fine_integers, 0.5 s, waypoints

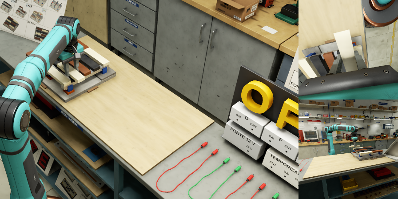R 455 322 1001, 0 0 -100, -100 -7 0, 37. Camera -250 -962 2119, 51 55 -66, 77 -64 5
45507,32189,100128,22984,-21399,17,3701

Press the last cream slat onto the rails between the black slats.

50916,51400,99708,23067,-21283,5,2742
